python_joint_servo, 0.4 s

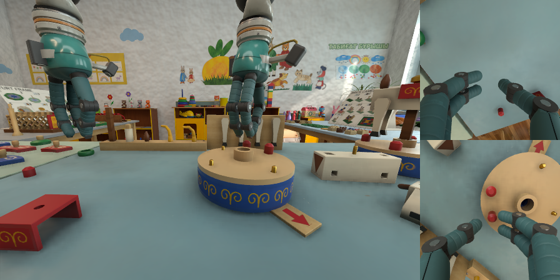R joints 142 51 -96 103 111 -77 -69, 478 -34 90, 0 0 -100, -84 54 0, 22, tips 0 -20 145, 12 19 146, -12 19 147. L joints 133 97 -92 127 -75 84 -57, 425 279 92, 1 -1 -100, -40 -92 0, 23, tips 0 21 145, 12 -19 146, -12 -19 147. Torso joints 299. Base. Head 6 12. Camera 178 10 128, 97 11 -21, 11 -99 0
right.servo_j([2.472, 0.887, -1.672, 1.806, 1.930, -1.350, -1.209])
right.gripper.move(0.022)
right.move_thumb(0.000, -0.020, 0.145)
right.move_index(0.012, 0.019, 0.146)
right.move_middle(-0.012, 0.019, 0.147)
left.servo_j([2.325, 1.692, -1.603, 2.216, -1.308, 1.458, -0.989])
left.gripper.move(0.023)
left.move_thumb(0.000, 0.021, 0.145)
left.move_index(0.012, -0.019, 0.146)
left.move_middle(-0.012, -0.019, 0.147)
torso.move(0.299)
base.move(0.000, 0.000, 0.000)
head.move(0.111, 0.209)

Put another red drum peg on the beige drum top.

right.servo_j([2.470, 0.890, -1.672, 1.810, 1.924, -1.344, -1.206])
left.servo_j([2.191, 1.934, -1.632, 2.180, -1.381, 1.412, -1.078])
left.move_thumb(0.000, 0.020, 0.145)
left.move_middle(-0.012, -0.020, 0.147)
